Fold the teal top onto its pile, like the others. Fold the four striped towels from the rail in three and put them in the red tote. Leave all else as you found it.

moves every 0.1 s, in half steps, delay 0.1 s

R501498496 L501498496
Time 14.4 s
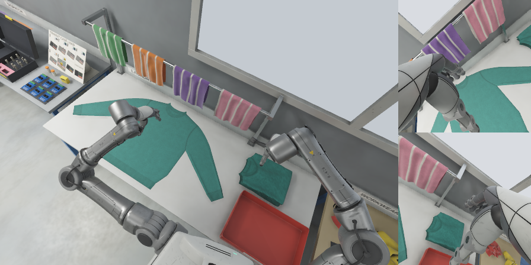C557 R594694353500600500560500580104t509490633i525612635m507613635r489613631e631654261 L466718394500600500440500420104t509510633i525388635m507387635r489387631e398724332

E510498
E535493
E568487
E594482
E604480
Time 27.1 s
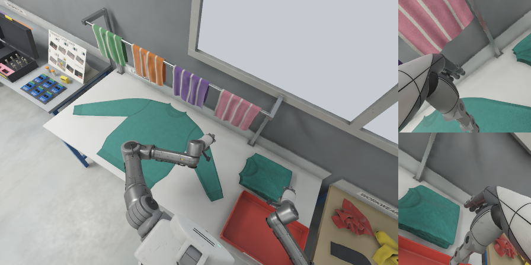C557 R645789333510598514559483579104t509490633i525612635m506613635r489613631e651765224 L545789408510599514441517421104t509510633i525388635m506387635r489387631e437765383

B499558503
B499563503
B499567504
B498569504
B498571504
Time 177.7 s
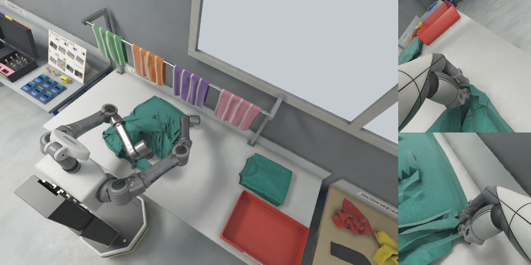C557 R522861498500600501493499600003t518545632i524563634m507564634r489563632e505788390 L468852391501600500415501553000t519447631i526436637m506443634r489447632e384798467

Rt501512496i499494498m500497499 Lt503470481
Rt501517493i499490496m500495498 Lt503470481
Rt503526487i498485494m499492497 Lt503470481
R497504495t504531482i498481492m499491496r500499500 Lt503470481
Rt504531482 Lt503470481
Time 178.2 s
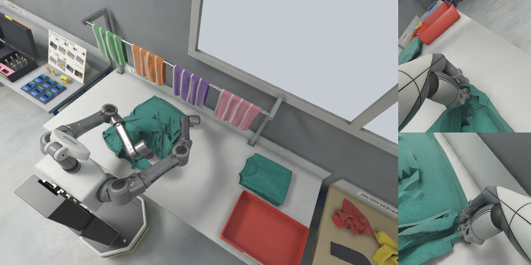C557 R522861498500600500493500600000t518546631i524562634m507563633r489561632e505788390 L468852391501600500415501553000t519447631i526436637m506443634r489447632e384798467

Rt504532482i497480491m500491496r500499500 Lt503470481
Rt504531483r500499500 Lt503470481
Rt504531483i493481492r500498500 Lt503470481
Rt503529483m500491497 Lt503470481
Rt503529483i493481492 Lt503470481
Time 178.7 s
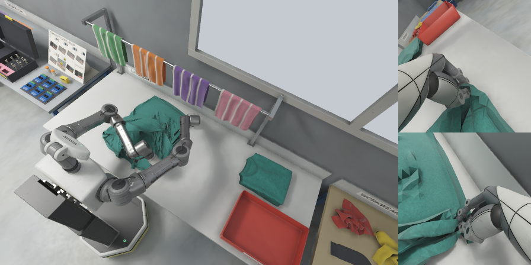C557 R522861498500600500493500600000t519551630i529560634m506561633r489560632e505788390 L468852391501600500415501553000t519447631i526436637m506443634r489447632e384798467

Rt503528484i496477490m499491497r500499500 Lt503470481
Rt503527484i496475489r500498500 Lt503470481
Rt503527484m499491496 Lt503470481
Rt503527484i497475489m500491496 Lt503470481
Rt503526484r500499500 Lt503470481
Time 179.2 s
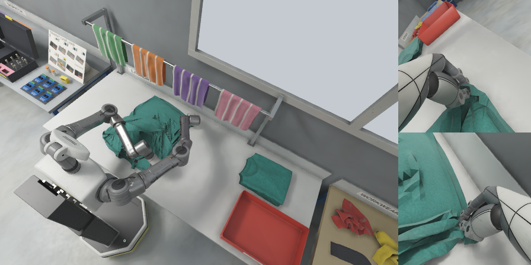C557 R522861498500600501493499600000t520555629i524563635m505558633r489557632e505788390 L468852391501600500415501553000t519447631i526436637m506443634r489447632e384798467

Rt503525484i496474488 Lt503470481
R498502501500498496500t502524485m500495498r500498500 Lt503470481
R499494506500496493500t502524485 Lt503470481
R501484509504496491500t502524485 Lt503470481
R503474512504496488500t502523485i494474488 Lt503470481
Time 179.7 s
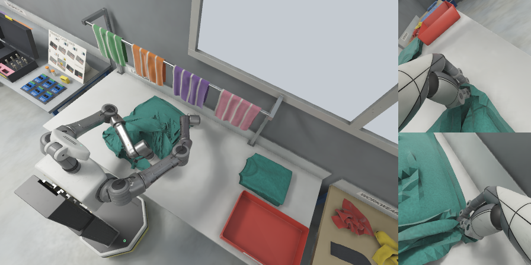C557 R523861499502600501492499600000t520559628i527563636m506550630r489555632e505787391 L468852391501600500415501553000t519447631i526436637m506443634r489447632e384798467

R503470512504494488500t502523485 Lt503470481
R502470511505494490500t502523485i494473488r500499500 Lt503470481
R502478508504496491500t502523485i495472487 Lt503470481
R499488503t502523485r500501500 Lt503470481
Rt502523485 Lt503470481
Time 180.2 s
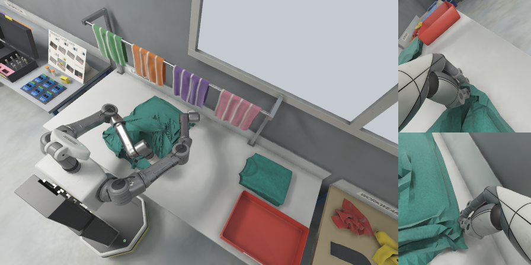C557 R525855502511599505487496599000t520559628i526564636m506549630r489554632e505785391 L468852391501600500415501553000t519447631i526436637m506443634r489447632e384798467

R496496498t502523485 Lt503470481
R495496496500504500500t504519488i495475489 L498498501t503470481
R495496496499512503500t501503497i497485495m501505503r500503500 L500498504t503470481
R496498493500520504500t497485503i499496499m501510504r500506500 L501498506t503470481
R496496493500524504500t496475505i500504501m501515505r500509500 L502500508t503470481
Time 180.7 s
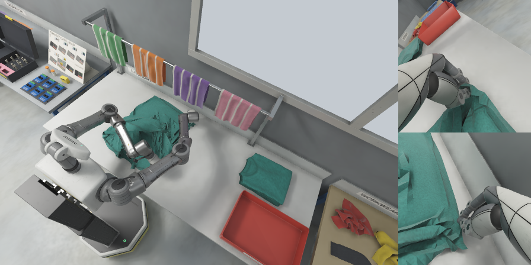C557 R525854502511599504491497600000t520558628i526564636m506550631r489556632e505784391 L468852392501600500415501553000t519447631i526436637m506443634r489447632e384798467

R495498491499526505500t497481504i500502501m500510503r500505500 L504500510t503470481
R494498494500528507500t497486503i500506501m500508502r500505500 L503500512t503470481
R494498494500530507500i500502499 L504500514t503470481
R493498493499532505500t499494501i500505499m500506500r500506500 L503500512t503470481
R495498491499530505500t500497500i500503499m500503499r500503500 L505500511t503470481
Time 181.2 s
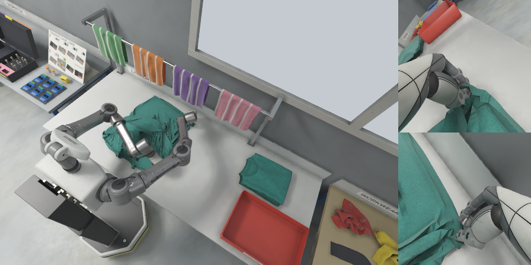C557 R524854501506600502516497599015t516534633i525567637m506565636r489565631e507785389 L470852395501600500415501553000t519447631i526436637m506443634r489447632e384797468

R496498493499528505500t499495500i500505500m500505500r500506500 L505500511t503470481
R496498493500526504500t500498500i499502500m500503500r500503500 L505500511t503470481
R494498494500522504500t499496501i499504500m500506501r500506500 L503500512t503470481
R497498495499516503500t500498501m500503500r500503500e493498507 L502500511t503470481
R498496497498512501500t499495500i500505499m500506500r500505500 L502500508t503470481
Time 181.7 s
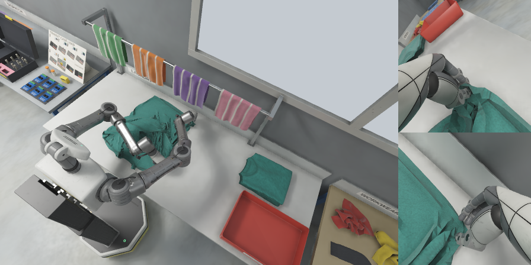C557 R524854500501600501540499592027t515529634i525572636m506572635r489572632e507786388 L472853398501600500415501553000t519447631i526436637m506443634r489447632e383796469

R496502498t499493500i500508500m500507500r500507500 L501498506t503470481
R496514498500502500500t498490500i500510500m500510500r500510500 L501498506t503470481
R496516498t498490500i500510500m500509500r500510500 Lt503470481
R496508498t499494500m500506500 Lt503470481
Lt503470481
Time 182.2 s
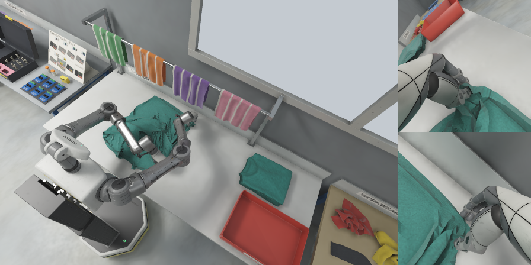C557 R524857499500600500545500589050t513518634i525584636m507584635r489584632e506787389 L473853400501600500415501553000t519447631i526436637m506443634r489447632e383796469

Rt500499500 Lt503470481
Lt503470481
Lt503470481
Lt503470481
R497500499 Lt503470481
R497502499 Lt503470481
R496502498 Lt503470481
R496502498 Lt503470481
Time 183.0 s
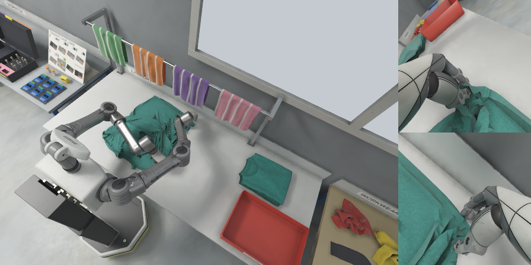C557 R524857499500600500545500589055t513515634i525587635m507586635r489587632e506787389 L473853400501600500415501553000t519447631i526436637m506443634r489447632e383796469

R496504498 Lt503470481
R497504499 Lt503470481
R499504498 Lt504470481
R498504497 Lt504470481
R496504498 Lt504470481
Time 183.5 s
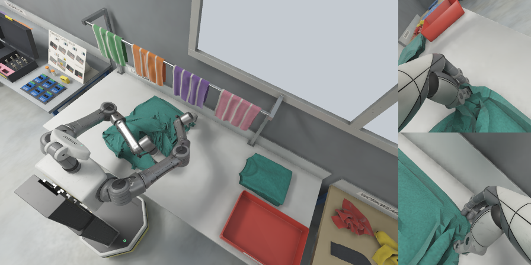C557 R524859499500600500545500589055t513515634i525587635m507586635r489587632e506788389 L473853400501600500415501553000t519447631i526436637m506443634r489447632e383796469

R497504499 Lt504470481
R497504499 Lt504470481
R496504498 Lt504470481
R496504498 Lt504470481
R498506497t500502500i500498500m500498500r500498500 Lt504470481
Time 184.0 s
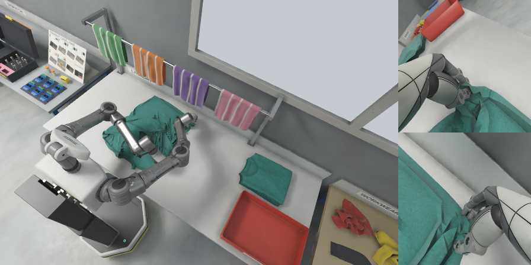C557 R524861499500600500545500589055t513515634i525587635m507586635r489587632e505789390 L473853400501600500415501553000t519447631i526436637m506443634r489447632e383796469

Rt500506500i500497500r500495500 Lt504470481
R496504498t501519497i499490499m500495499r500494500 Lt504470481
Rt503530493i499484497m500492498r500495500 L498500501t504470481
R496506498t503533490i499481496m500489497r500495500 Lt504470481
Rt501518495i500487498m500491499r500493500 Lt504470481
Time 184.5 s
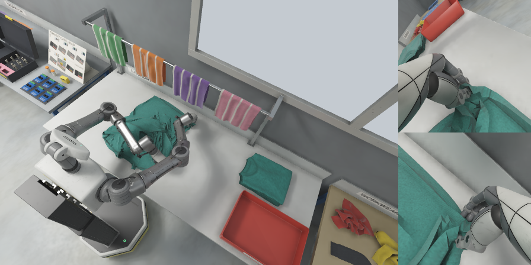C557 R524861499500600500545500589032t516531632i524577634m506581634r489582632e505790390 L473853400501600500415501553000t519447631i526436637m506443634r489447632e383796469

Rt498500501i500497500r500493500 Lt504470481
R496502498t497491505i500502502m500497502r500493500 Lt504470481
Rt497490505r500494500 Lt504470481
R498504497t498492503i501503502r500495500 Lt504470481
R498506497t498494502r500496500 Lt504470481
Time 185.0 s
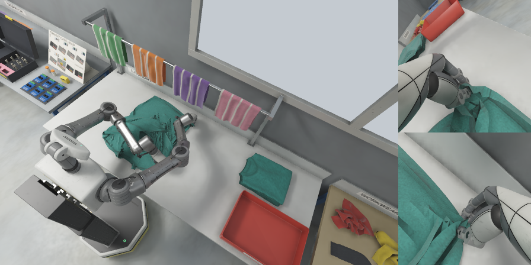C557 R524861500500600500545499589012t517541631i524567633m506571634r489571632e505790390 L473853400501600500415501553000t519448631i526436637m506443634r489447632e383796469

Rt498492502i501505501m500502501r500501500 Lt504470481
Rt497487502i500509501m500506501r500507500 Lt504470481
Rt497484502i500511501m500508501r500511500 Lt504470481
Rt497484502i500510502m500508501 Lt504470481
Rt498486502m500506501 Lt504470481
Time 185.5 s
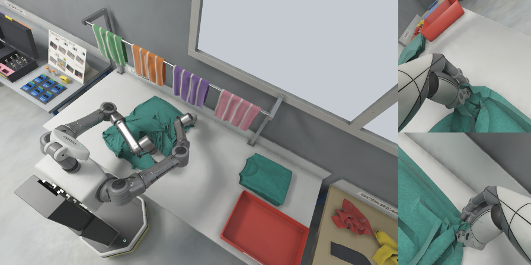C557 R524861500500600500545499589026t516533632i524575634m506575635r489575632e505790390 L473853400501600500415501553000t519448631i526436637m506443634r489447632e383796469

Rt498487502i501503501m500504501 Lt504470481
R498506497t498489501 Lt504470481
Rt499497501i500498500m500499500r500498500 Lt504470481
Rt500505499i500496499r500496500 Lt504470481
R495506496t502520497i499489498m500495499r500495500 Lt504470481
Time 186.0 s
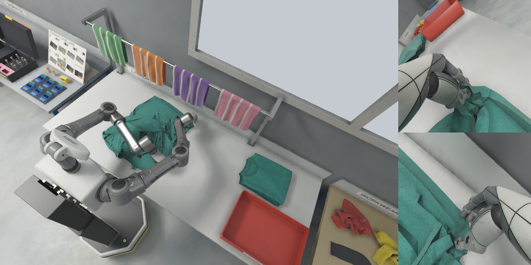C557 R524861500500600500545500589042t514521634i525579636m506580636r489579632e505789390 L473853400501600500415501553000t519448631i526436637m506443634r489447632e383796469

Rt503533490i498483495m500491497 Lt504470481
Rt504537486i498480494m500489497r500497500 Lt504470481
Rt502525489i499485495m500490497r500496500 Lt504470481
Rt499509498i500492499m500495500r500495500 Lt504470481
R496500498t498501501i500495500m500499501r500495500 Lt504470481
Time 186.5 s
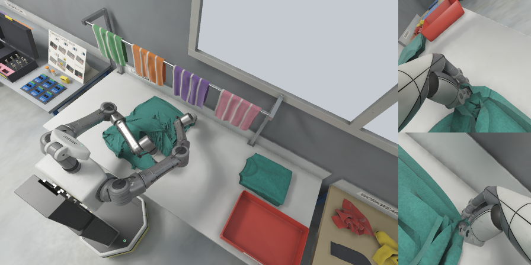C557 R524862499500600500545500589000t519550627i524564632m506568632r489573632e505790390 L473853400501600500415501553000t519448631i526436637m506443634r489447632e383796469

R496502498t498496503i500497500m500500502r500495500 Lt504470481
R496504498t498495503i500498500r500495500 Lt504470481
R496506498t498493503i500499500r500496500 Lt504470481
Rt498494502i500501501r500497500 Lt504470481
Rt498494502m500501501 Lt504470481
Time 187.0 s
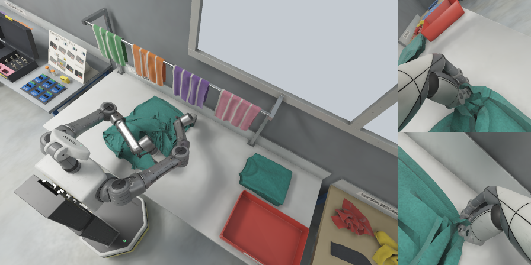C557 R524861500500600500545499589003t518545631i524563633m506566634r489565632e505790390 L473853400501600500415501553000t519448631i526436637m506443634r489447632e383796469

Rt498493502i500502501 Lt504470481
Ri500503501m500502501 Lt504470481
Rt498493502i501504501r500502500 Lt504470481
Rt498490502i501506501m500504501r500506500 Lt504470481
Rt498489502i501507501m500504501r500508500 Lt504470481
R498506497t498489502i500507501m500504501 Lt504470481
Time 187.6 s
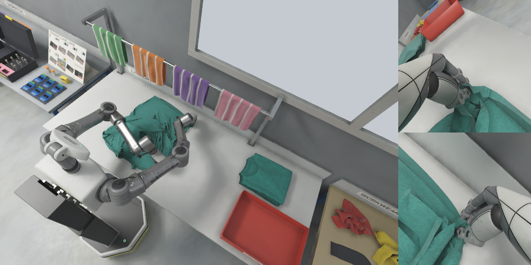C557 R524861499500600500545499589010t517540632i525565634m506568634r489566632e505790390 L473853400501600500415501553000t519448631i526436637m506443634r489447632e383796469

Rt498489502i500506501m500503501 Lt504470481
Rt499494502i500501501m500500501r500499500 Lt504470481
Rt500502500i500499500r500496500 Lt504470481
R498506497t501514496i499492498m500496499r500495500 Lt504470481
Rt502525491i498486495m500493497 Lt504470481
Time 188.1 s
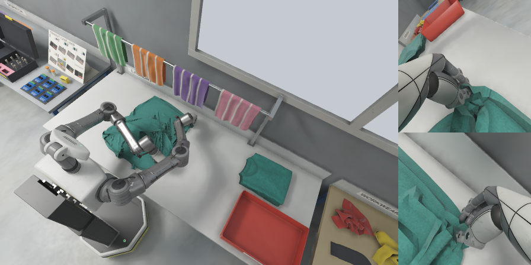C557 R524861500500600500545500589020t516534634i525570635m506570635r489570632e505790390 L473853400501600500415501553000t519448631i526436637m506443634r489447632e383796469

Rt503528488i498484494m500492496 Lt504470481
R496502498t502526487i499485494m500492497r500498500 Lt504470481
Rt502524487 Lt504470481
R496502498t502522489r500498500 Lt504470481
R496504498t501517492i498487496m500496499r500497500 Lt504470481
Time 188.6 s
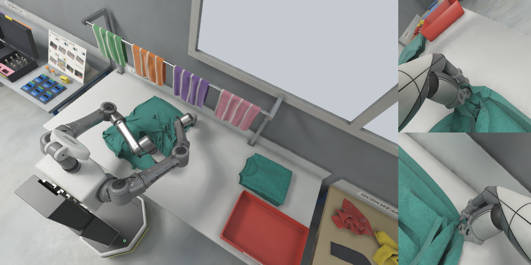C557 R524862499500600500545500589000t519550629i525563633m507562632r489565632e505790390 L473853400501600500415501553000t519448631i526436637m506443634r489447632e383796469

Rt500510496i498491498m500497500 Lt504470481
Rt500511496r500497500 Lt504470481
Rt500511496i499490497 Lt504470481
Rt501515493i498488496m499496499r500498499 Lt504470481
Rt503527485i497481492m499492497 Lt504470481
Rt503528484i497480492m499491497 Lt504470481
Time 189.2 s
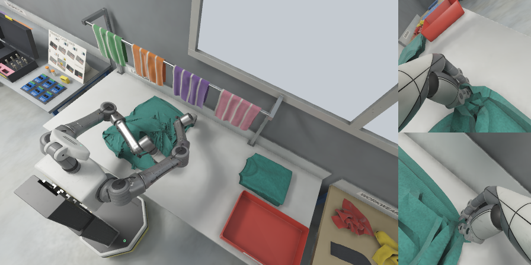C557 R524861499500600501545499589000t519549630i524562634m506561633r489561631e505790390 L473853400501600500415501553000t519448631i526436637m506443634r489447632e383796469

R498504497t503529483i498480491r500499500 Lt504470481
Rt503529483i498479491m500492496 Lt504470481
R496506498t503530483m500491496r500498500 Lt504470481
Rt503529483 Lt504470481
Rt503529483r500498500 Lt504470481
Rt503529483i493480491m500490496 Lt504470481
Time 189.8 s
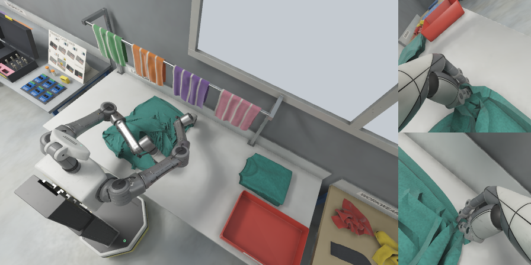C557 R524861499500600501545499589000t519551630i528560634m506560633r489558631e505790389 L473853400501600500415501553000t519448631i526436637m506443634r489447632e383796469

Rt503530483 Lt504470481
Rt503530483 Lt504470481
Rt504530482m500490495r500499500 Lt504470481
Rt504531482i492480491m500489495 Lt504470481
Rt504531482 Lt504470481
R496500498499498498500t504530482i494479490 Lt504470481
R496494498498494497500t504530482i499474488 Lt504470481
R497486499498490497500t504530482 Lt504470481
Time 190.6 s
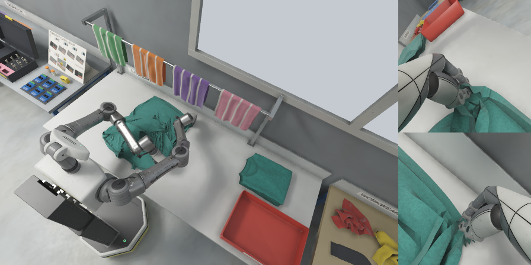C557 R523861500501600501545499589000t519551631i521564636m506558634r489557631e505790389 L473853400501600500415501553000t519448631i526436637m506443634r489447632e383796469

R495474499500486496500t504530482 Lt504470481
R492468498500486493500t504530482 Lt504470481
R493468500500486493500t504530482r500499500 Lt504470481
R494474501500488496500t504530482 Lt504470481
R496478500500490496500t504530482 Lt504470481
